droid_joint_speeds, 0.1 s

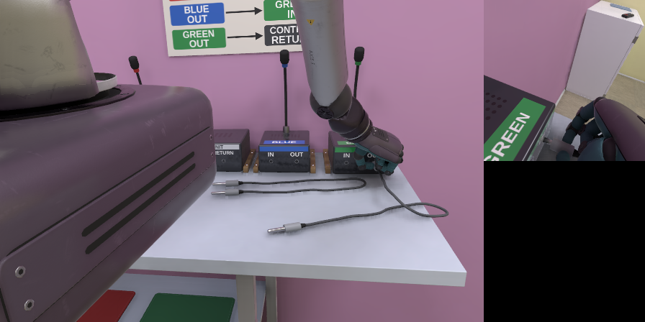R joints 23 77 12 67 78 -29 -26, 713 -241 20, 41 8 -91, 20 -98 1, 2, tips 18 34 106, 18 57 107, 7 45 62, -10 43 56, -22 42 51. Torso joints 761. Base. Camera -139 -214 328, 90 30 -32, 30 -95 -5

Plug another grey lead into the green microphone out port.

[-0.01, 0.05, 0.05, -0.14, 0.14, -0.01, -0.22, 1.00, -0.003, 0.017, -0.008, 0.000, -0.015, -0.011, 0.000, 0.000, 0.000, 0.000, 0.000, 0.000, 0.000, 0.000, 0.000, 0.000, 0.000, 0.000, 0.00]
